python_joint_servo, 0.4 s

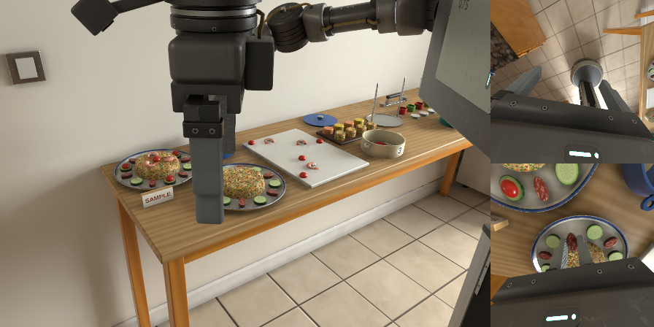R joints 80 27 -113 51 -63 10 -37, 623 -362 68, -1 0 -100, -42 -91 0, 19. L joints 139 38 -135 99 -75 35 140, 515 370 441, 0 0 -100, 0 -100 0, 110. Torso joints 888. Camera 477 669 604, 4 -89 -46, -100 -5 1
right.servo_j([1.400, 0.469, -1.973, 0.890, -1.102, 0.173, -0.643])
right.gripper.move(0.019)
left.servo_j([2.428, 0.662, -2.349, 1.720, -1.305, 0.608, 2.450])
left.gripper.move(0.110)
torso.move(0.888)

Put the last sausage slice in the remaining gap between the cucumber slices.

right.servo_j([1.397, 0.458, -1.977, 0.874, -1.098, 0.178, -0.652])
right.gripper.move(0.017)
left.servo_j([2.428, 0.662, -2.349, 1.720, -1.305, 0.608, 2.449])
